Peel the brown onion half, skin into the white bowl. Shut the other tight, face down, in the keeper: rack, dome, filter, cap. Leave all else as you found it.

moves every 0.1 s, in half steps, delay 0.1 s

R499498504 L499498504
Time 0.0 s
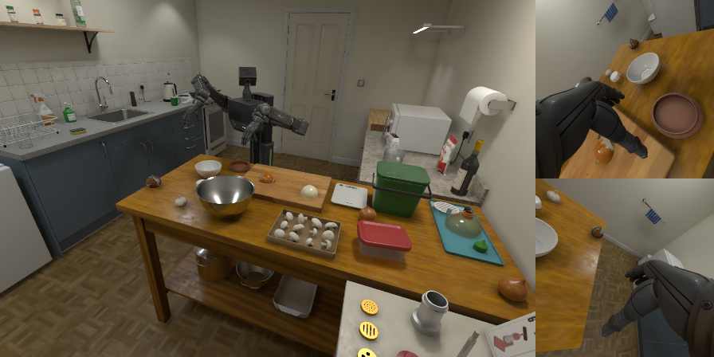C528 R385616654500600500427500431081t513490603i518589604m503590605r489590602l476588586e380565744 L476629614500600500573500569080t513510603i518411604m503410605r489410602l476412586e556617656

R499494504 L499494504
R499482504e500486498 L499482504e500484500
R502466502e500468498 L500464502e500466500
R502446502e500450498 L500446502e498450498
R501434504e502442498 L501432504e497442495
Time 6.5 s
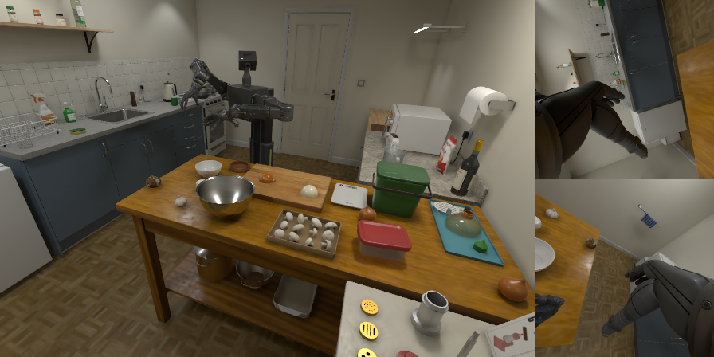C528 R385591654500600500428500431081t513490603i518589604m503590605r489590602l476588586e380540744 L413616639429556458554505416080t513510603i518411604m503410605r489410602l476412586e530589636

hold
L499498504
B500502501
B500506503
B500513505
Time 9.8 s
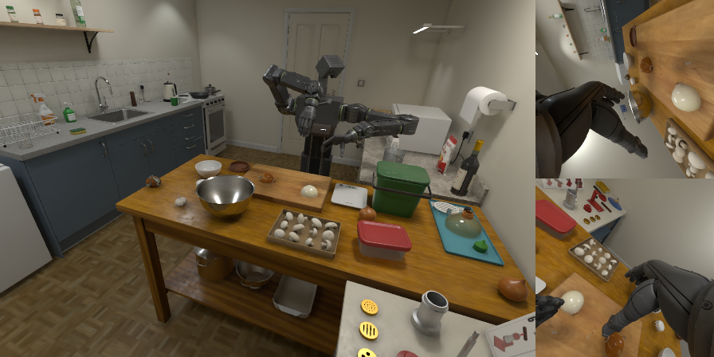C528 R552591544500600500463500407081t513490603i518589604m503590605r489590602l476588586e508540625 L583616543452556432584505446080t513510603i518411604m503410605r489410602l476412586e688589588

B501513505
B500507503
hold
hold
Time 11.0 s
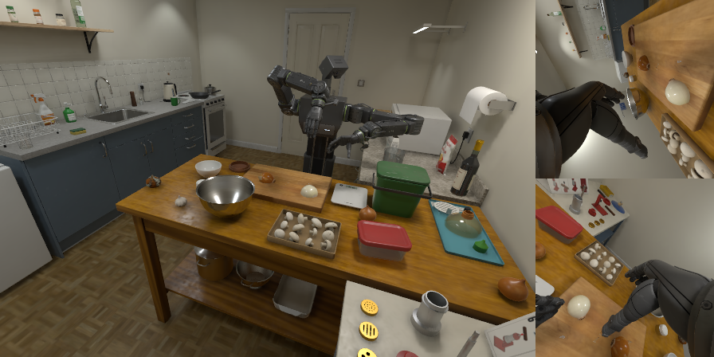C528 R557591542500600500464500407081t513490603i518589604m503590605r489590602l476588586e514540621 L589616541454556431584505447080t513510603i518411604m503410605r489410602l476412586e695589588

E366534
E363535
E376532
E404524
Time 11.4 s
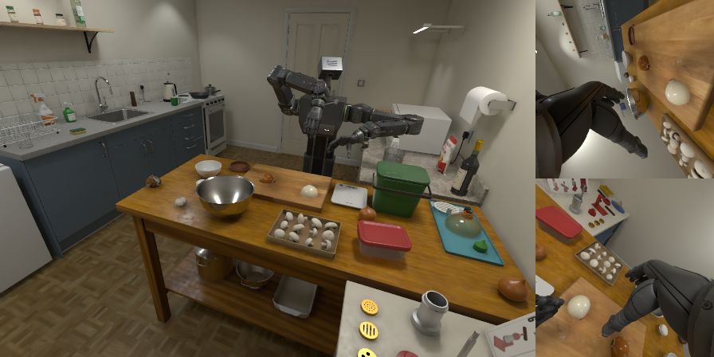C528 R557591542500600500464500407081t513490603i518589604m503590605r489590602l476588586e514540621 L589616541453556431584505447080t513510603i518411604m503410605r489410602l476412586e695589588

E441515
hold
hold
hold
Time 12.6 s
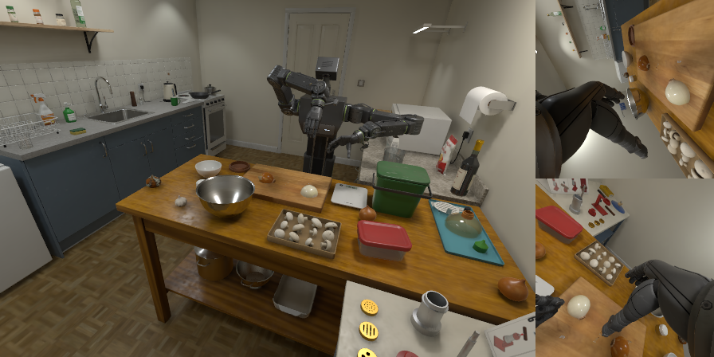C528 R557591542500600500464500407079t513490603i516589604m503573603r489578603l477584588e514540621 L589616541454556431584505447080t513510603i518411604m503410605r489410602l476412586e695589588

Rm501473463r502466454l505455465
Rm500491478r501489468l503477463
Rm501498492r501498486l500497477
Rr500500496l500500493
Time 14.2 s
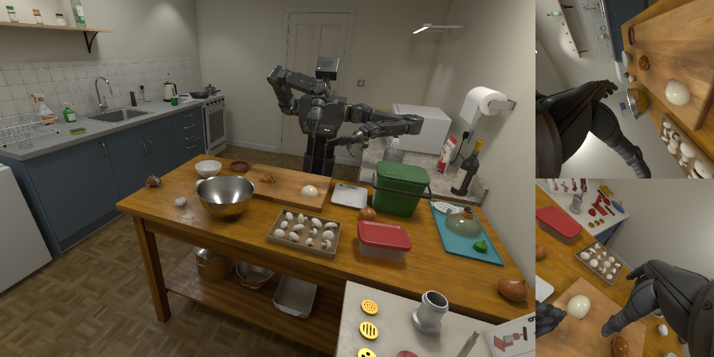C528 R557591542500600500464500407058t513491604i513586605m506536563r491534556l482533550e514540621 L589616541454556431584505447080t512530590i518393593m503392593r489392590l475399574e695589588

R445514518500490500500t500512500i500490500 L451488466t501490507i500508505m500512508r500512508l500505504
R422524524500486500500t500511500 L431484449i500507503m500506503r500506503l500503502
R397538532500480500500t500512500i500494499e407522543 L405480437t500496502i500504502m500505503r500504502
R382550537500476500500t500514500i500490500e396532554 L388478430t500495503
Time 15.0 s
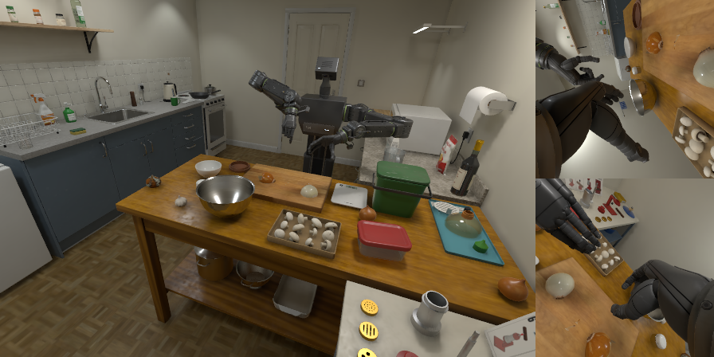C528 R528605550500600500484500401017t513519605i513561606m506536563r491534556l482533550e489547633 L560611523453557432584505446080t513513601i517411603m503409603r489406600l477411585e671589568

R390596536502472499500t500503500i500495500e421574555 L355494500t500503500
R396600535500472500500t500500499i500497499e433576552 L356502524i500499499
R401608533500474500500t500504499i501492498m500500499r500500499 L365516549l499498498
R409612530500474500500t500502500i500499500m500501500e449590542 L376528571t500499500
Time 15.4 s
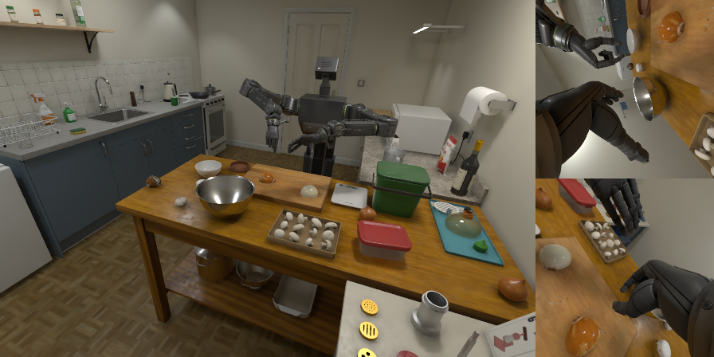C528 R509621556500600500501500400009t513523604i513554605m506536563r491534556l482533550e475559643 L536611522454557432584505447080t513515601i517408603m503406603r489406600l477409584e648586561

R420614526500476500500t500503499i500496499m500500499 L395544590i500497498
R434610522500478500500t501508498i501492498m500500498r500500498l501500498 L413556605
R449596517500482500500t499499500i499502500m499500500r500500501l501500500 L431566616
R466578513500486500500t499498501i499505501r500500501 L447574621
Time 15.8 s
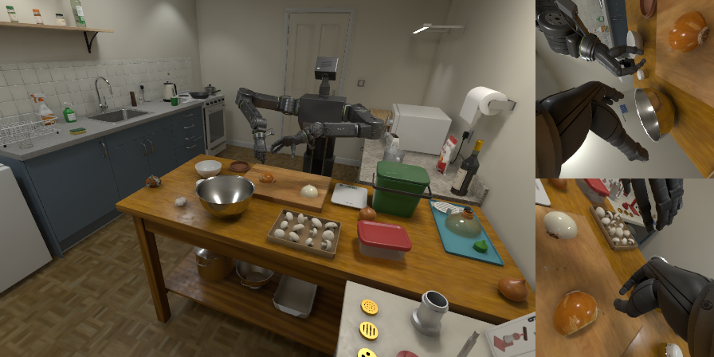C528 R496640560501600500514500401000t514529603i514547604m506536561r492534554l482533549e468572650 L518618537454556431585504447080t513514601i517409604m503406603r489406600l477410584e632589560

R482554508l500500501 L462580622
R493534504499496503500 L475586622
R499516503 L488590622
L495592620
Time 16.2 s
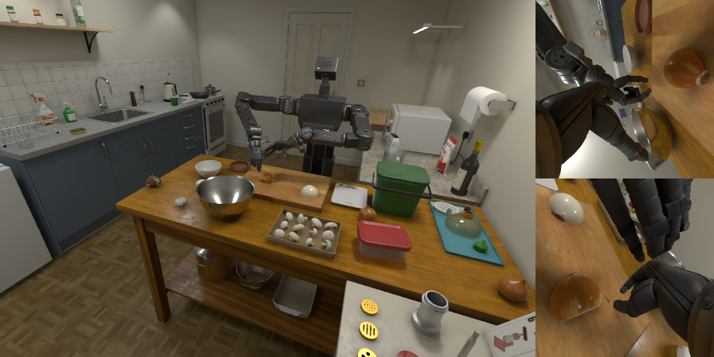C528 R492649561500600500519500402007t512525604i513553605m505537562r492534556l482533550e466579651 L511632557454556431585505447080t513514601i517409603m503406603r489406600l477410584e625604563

R503500501500500500500 L499590606
L499584587
L497572562
L498558539
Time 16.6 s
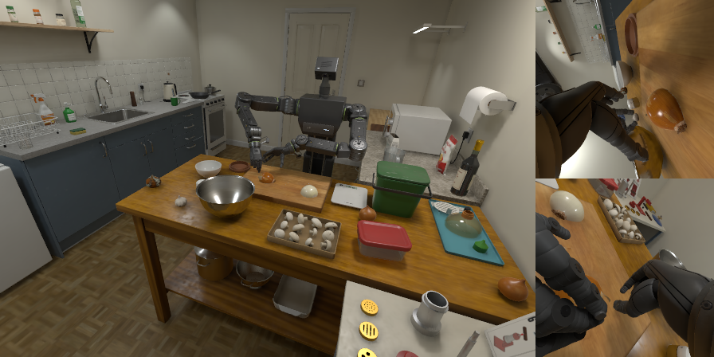C528 R492650561500600500519500402007t512525604i513553605m505537562r492534556l482533550e466579651 L510648575454556431585505447080t513514601i517409603m503406603r489406600l476409584e621623570

L497540518
L497524503
L497512499
hold
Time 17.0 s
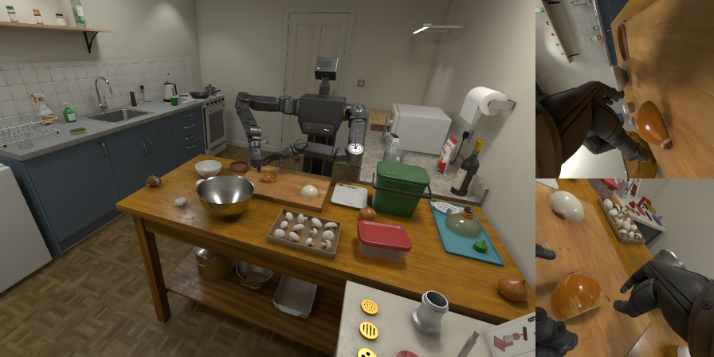C528 R492650561500600500519500402007t512525604i513553605m505537562r492534556l482533550e466579651 L509654577454556431584505447080t513514601i517409603m503406603r489406600l476409584e620627573

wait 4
L504498501
R505496503 L506498500
hold
L506498498
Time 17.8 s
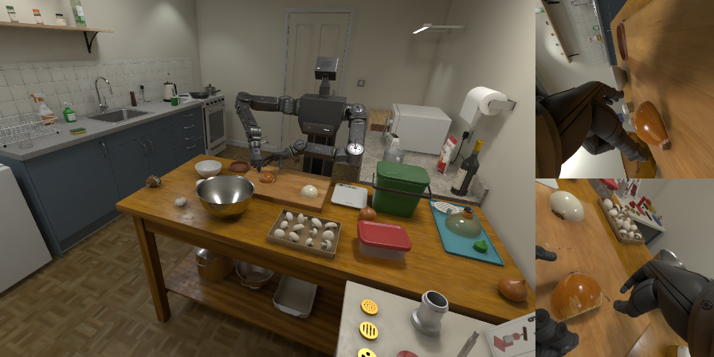C528 R492650561500600500519500402007t512525604i513553605m505537562r492534556l482533550e466579651 L509654576454556431584505447080t513514601i517408603m503406603r489406600l476408583e620627573

R505498503
hold
L503498501
hold
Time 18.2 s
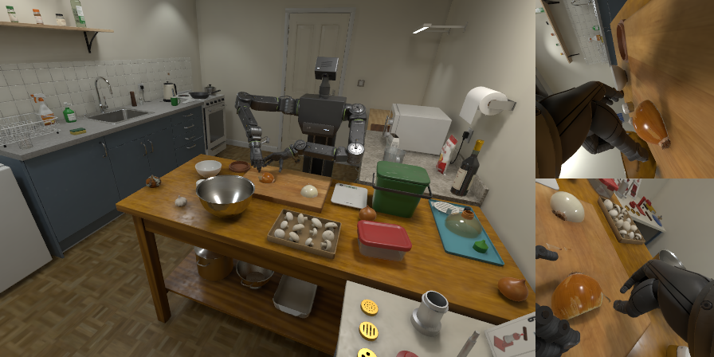C528 R492650561500600500519500402007t512525604i513553605m505537562r492534556l482533550e466579651 L509654576454556431584505447080t513514601i517408603m503406603r489406600l476408583e620627573

R504500501500498500500 L503502501500498500500
R506506498500494500500 L501508497500496500500
R509514495500490500500 L498518494500492500500
R511522490500486500500 L494528487498488501500
R511528490500486500500 L492532484498486501500e485522518
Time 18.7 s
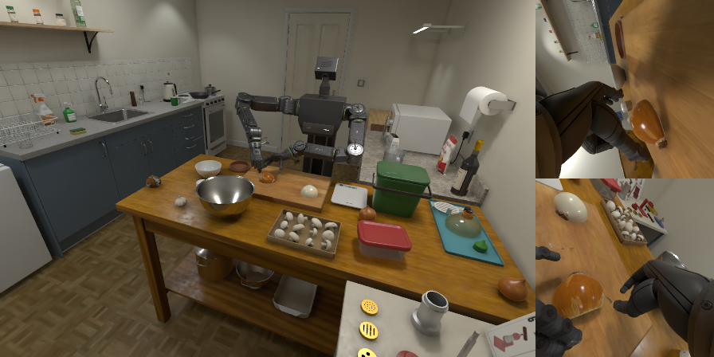C528 R493651561500600500523500403007t512525604i513553605m505537562r492534556l482533550e466579650 L509656575456556430586505449080t513514601i517408603m503406603r489406600l476408583e620628573

R510530492498488501500 L491534480498488501500e484518516
R507528496 L491528478500492500500i500498499e487510511
R506526498 L488524477501496502500e488506508
R504524501 L491518478
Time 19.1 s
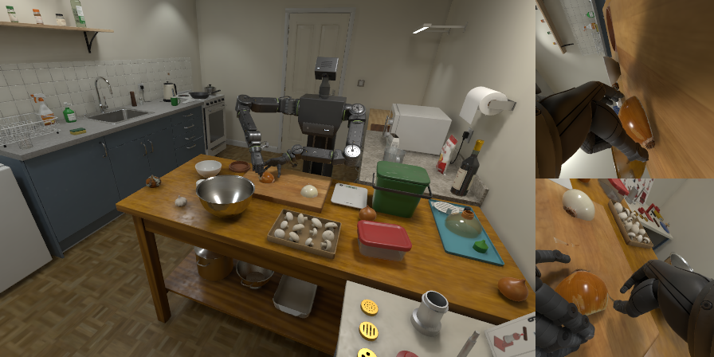C528 R494656559500600500529500404007t512525604i513553605m505537562r492534556l482533550e467582647 L507662572460556427589504455080t513514601i517408603m503406603r489406600l476408583e618632576

R503520503 L492514482
R503512503 L496508489
hold
R503500501 L501500497
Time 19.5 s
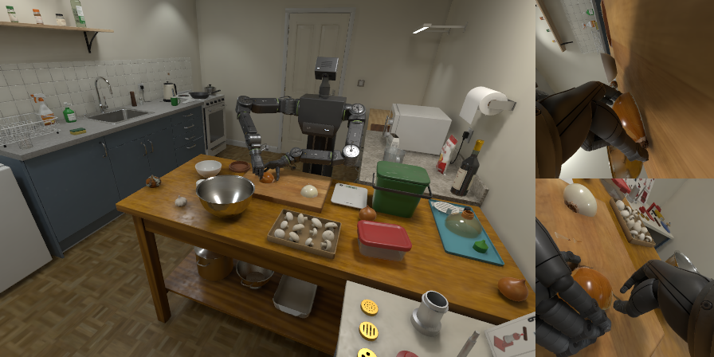C528 R494659559500600499529499404007t512525604i513553605m505537562r492534556l482533550e467584646 L505664568460556427589505455080t513514601i517408603m503406603r489406600l476408583e616632577

hold
L503498501
hold
Rt500503500i500498500 Lt500498501i500505502m500502501r500503502l500505503
Rt500505500i500496500 Lt500493503i500511502m500508502r500508502l500509506
Rt500505500 Lt500489503i500513502m500512502r500512502l500511506
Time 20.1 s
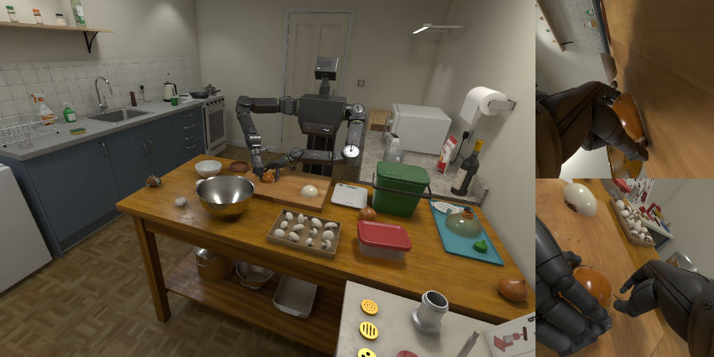C528 R494660559500600499529499404006t512526604i513552605m505537562r492534556l482533550e467584646 L505664568460556427589505455080t513513602i517410604m503407603r490407601l476412585e616632577

Rt500505500i500496500 Lt500490502i500506500m500511501r500512501l500504502
Rt500504500i500496500 Lt500497501i500504500r500505500l500503501
Rt500504500i500496500 Lt500505498i500501500m500501500r500505500l501502501
Rt500504500i501495500 Lt501501500i500504501m500501501r500506500l501504502
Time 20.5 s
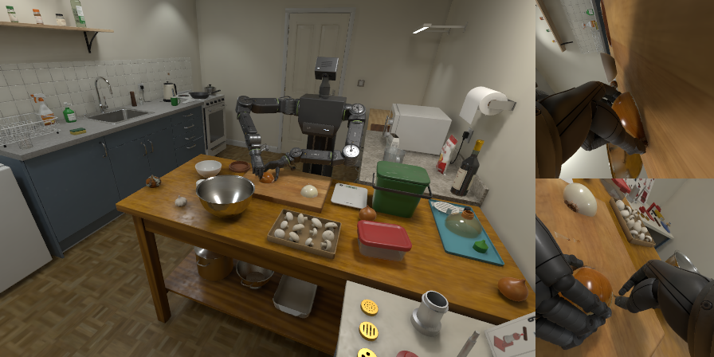C528 R494660559500600499529499404000t513532604i513548605m505537562r492534556l482533550e467584646 L505664568460556427589505455075t512506604i517420605m503418605r490419602l476419589e616632577

Rt500504500i501495500 Lt501495502i500506501m500502501
Rt500505500i501495499 Lt500492502i500506500m500503500l500503501
Rt500506500i501494499 Lt500491502i500505500
Rt500507499i501494498 Lt500488503i500508500m500506500r500505500l500503501
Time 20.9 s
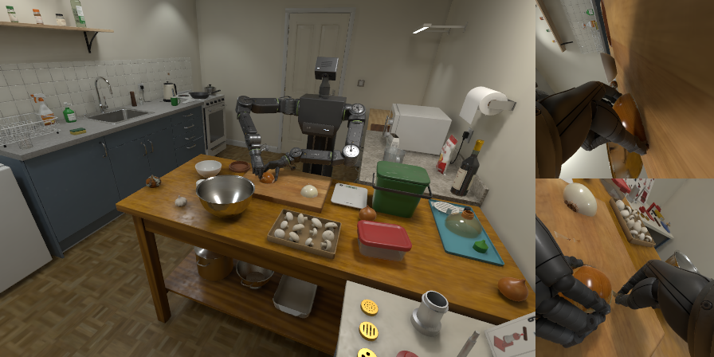C528 R494659559500600499529499404000t512534605i514545606m505537562r492534556l482533550e467584646 L505664568460556427589505455072t512507604i517423605m503421605r489423602l477423591e616632577

Rt501507498i501493498r500500499 Lt500487503i500510500m500506500r500507500l500505501
R504496501t501514495i502487495m501500498r500500498l500500498
R504492501t502518494i502484494m501500497l501500498e504490492 Li500508500r501502500
R506486500r500500497e504488492 Lr501502500
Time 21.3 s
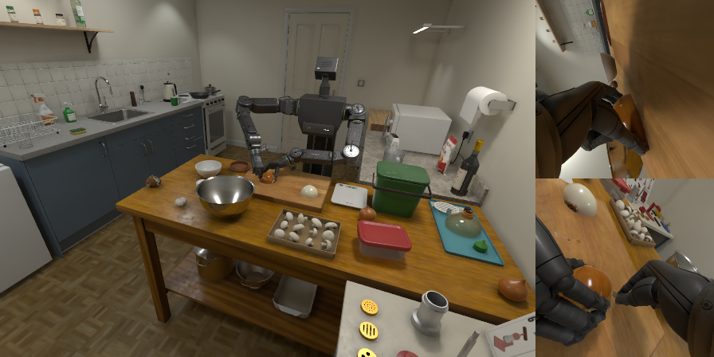C528 R494659559500600499529499404000t512534606i515543606m505537561r492534554l482533549e467584646 L505664568460556427589505455069t511507604i518426605m503423605r489426602l477428592e616632577

R508480499m500500497l501500498e503490495
R511474501m500500497r500500498e501492497
R511470501r500500498l500500498
R510466499m500500497r500500498l500500498
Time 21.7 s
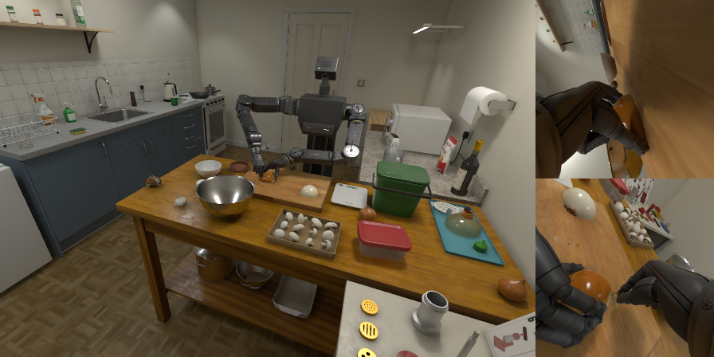C528 R495657559500600499529499404000t511536605i516543606m506537557r492534552l483533547e468582646 L505664568460556427589505455068t511506604i518426605m504424605r489425602l477429592e616632577

R509464497r500500498
R509462497m500500498r500500498l500501498 L502500499500500500500
R509460495m500500498r500500498
R509458495r500501498
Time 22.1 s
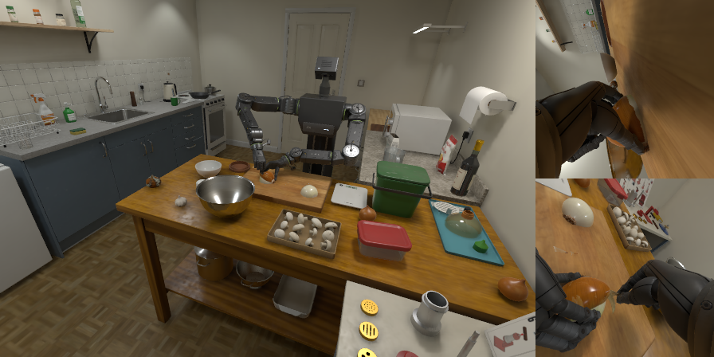C528 R496651558500600499529499404000t511536605i516543606m506537555r492534550l482533544e468580646 L505664568460556427589505455067t509505605i518426605m504424605r489426602l477429592e616632577

R505456490m500501498l500501499
R503454484r500501499
R496448476 Li500507500
R494444470r500501499
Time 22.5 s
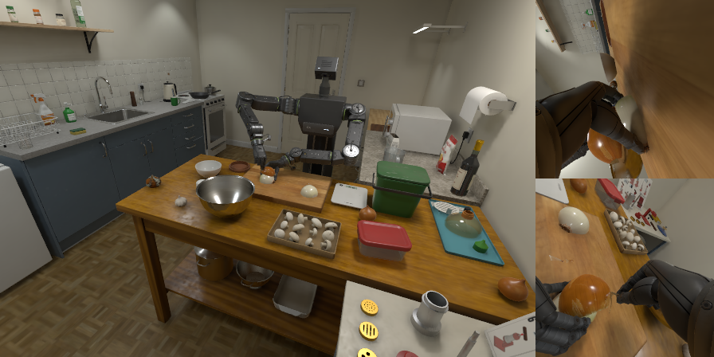C528 R496644556500600499529499404000t511536605i516543606m506538553r492535548l482535543e468578647 L505664568460556427589505455066t509504605i518427605m504424605r489426602l477429592e616632577

R492444469e513482477
R492448471
R492458475r499501499
R496468482
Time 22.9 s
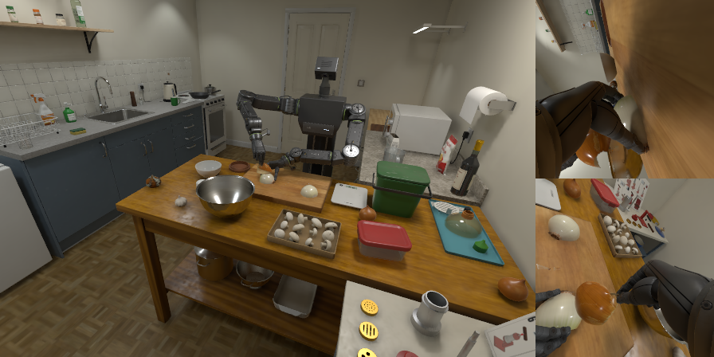C528 R494635551500600500529500404000t511536605i516543606m506538553r492536547l482535543e469575644 L505664568460556427589505455066t509504605i518427605m504424605r489426602l477429592e616632577

R499482490
hold
hold
hold
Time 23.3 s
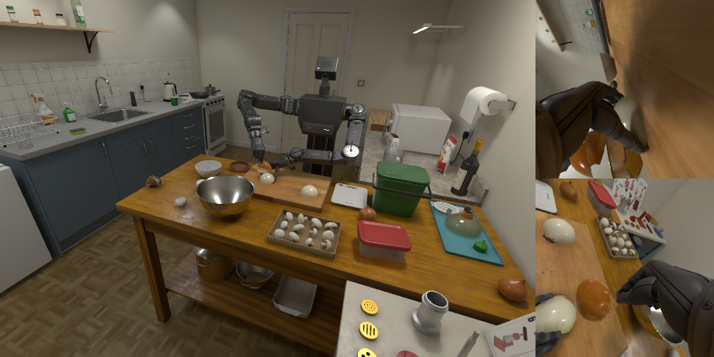C528 R494632549500600499529499404000t511536605i516543606m505538553r491536547l482535543e470574643 L505664568460556427589505455066t509504605i518427605m504424605r489426602l477429592e616632577

hold
hold
hold
hold
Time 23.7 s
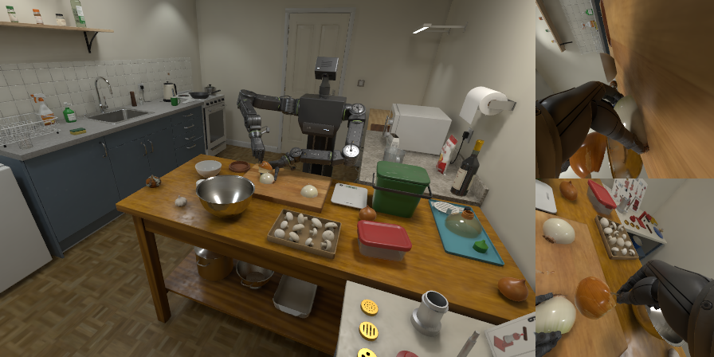C528 R494632549500600499529499404000t511536605i516543606m506538553r491536547l482535543e470574642 L505664568460556427589505455066t509504605i518427605m504424605r489426602l477429592e616632577

hold
hold
hold
hold
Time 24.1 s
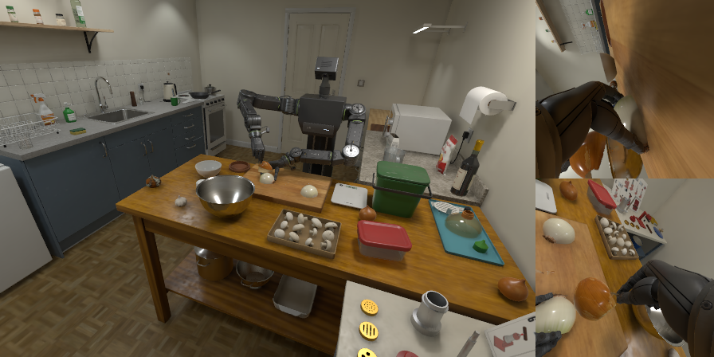C528 R494632549500600499529499404000t511536605i516543606m506538553r491536547l482535543e470574642 L505664568460556427589505455066t509504605i518427605m504424605r489426602l477429592e616632577

hold
hold
hold
hold
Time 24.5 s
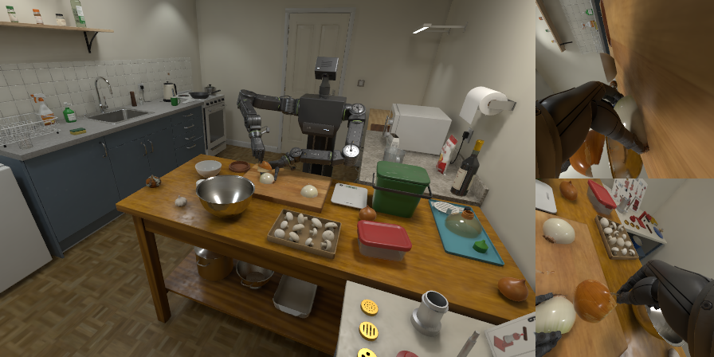C528 R494632549500600499529499404000t511536605i516543606m505538553r491536547l482535543e470574643 L505664568460556427589504455066t509504605i518427605m504424605r489426602l477429592e616632577

hold
hold
hold
hold
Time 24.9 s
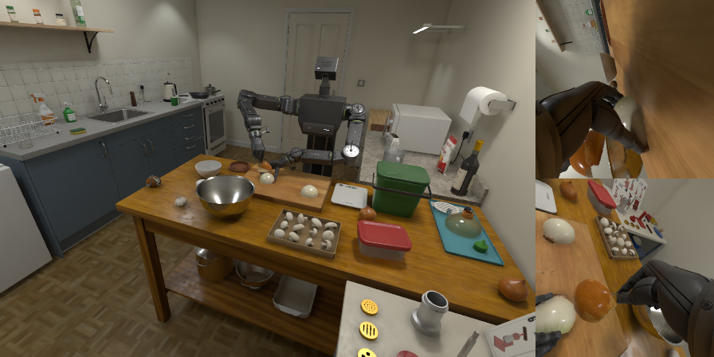C528 R494632549500600499529499404000t511536605i516543606m506538553r491536547l482535543e470574643 L505664568460556427589504455066t509504605i518427605m504424605r489426602l477429592e616632577

R490494508500502500500 Lt503491502i499506500
R475490514500504500500 L503498501t501496501i500502500m500501500r500501500
R450484527500508500500 L504494505t500501500i500499500m500499500r500499500
R428480538500510500500 L507486508l500499500
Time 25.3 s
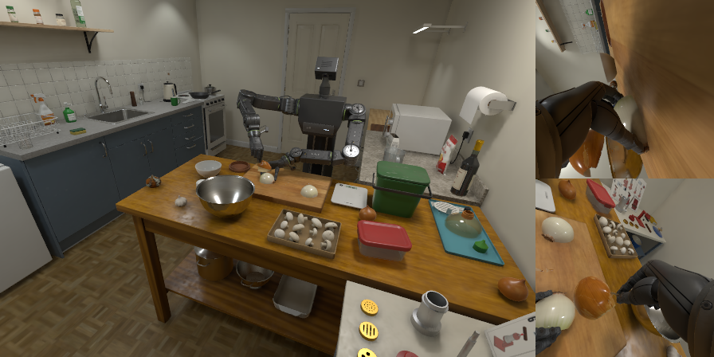C528 R491631550500600499528499404000t511536605i516543606m506538553r491536547l482535543e470574644 L505664568460556427589505455066t509505605i518427605m504424605r489426602l477429592e616632577

R403476551501514502500e478500556 L512474517t500502500i500498500m500498500r500498500
R385474559501516502500 L516460522t500502499i500498500m500497500r500497500l500497500
R372478566501518502500 L519444519500498500500t500505498i500495500m500494500r500494500l500495499
R366482567500520500500 L523430505502494499500t502511496i500489500m500486499r500484499l500488495
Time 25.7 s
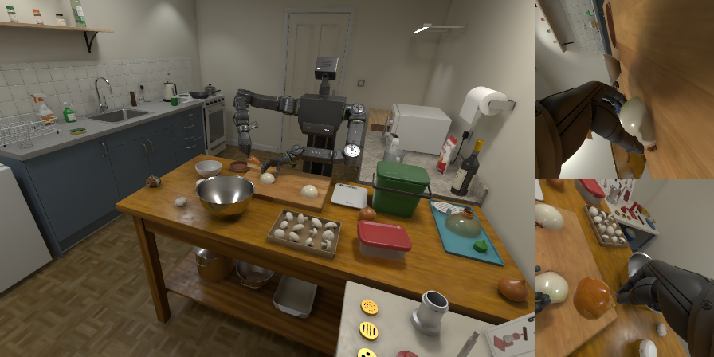C528 R472627559500600499519500402000t511536605i516543606m506538553r491536547l482535543e465575656 L507659571460556427589505455072t509507604i518423606m504420605r489422602l477425592e618630575

R365490568500520500500 L523414480506488498500t502509497i500487499l500488495
R363496569502520499500e490518552 L525402456508484497500t503505498i500489497
R363502571503520501500e492514540 L529392427509480495500t502499500
R365508570501520502500e494514532 L534386411511476494500t501497502l500497498
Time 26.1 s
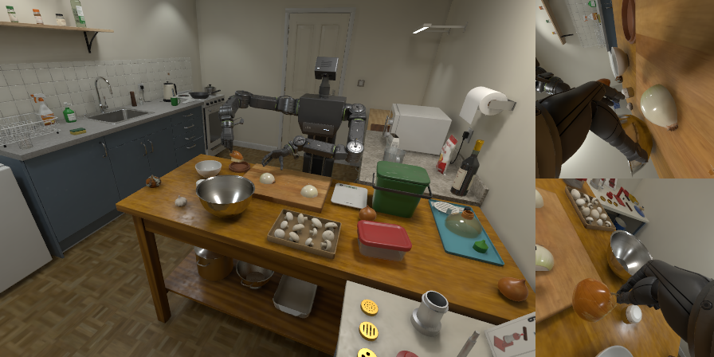C528 R451626569501600500509499400000t511536605i516543606m506538553r491536547l482535543e463578664 L510646567466558426592505461080t512515601i518412605m504408605r489408601l477415587e619625572

R367514569501520502500e497514522 L544386399511474496500t500498501l500497498
R368522567501520502500 L556390397511472496500l500497498
R377532562501518502500 L571398396511472496500
R390540555501516502500 L584406398511472496500e551432475
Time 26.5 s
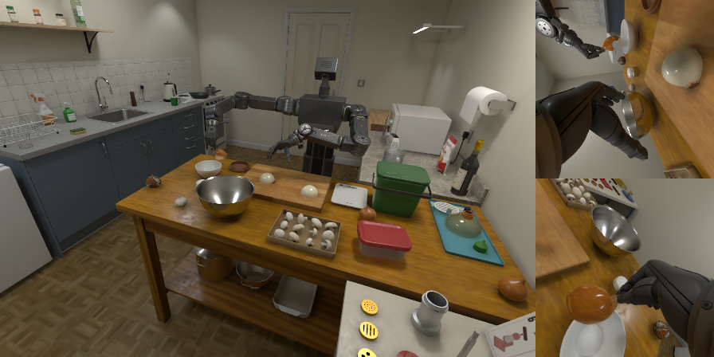C528 R429629580501600500498500400000t510536605i516542605m505538553r491536547l482535543e462580669 L518628551478564426597504475080t512512602i518412605m504408604r489408601l478415587e622613566

R414548545501514502500 L598416400514472497500l499497498
R437554533501512502500 L606422402514472497500
R463560521 L614430405514470497500l499497498
R483562512 L620436410512472498500
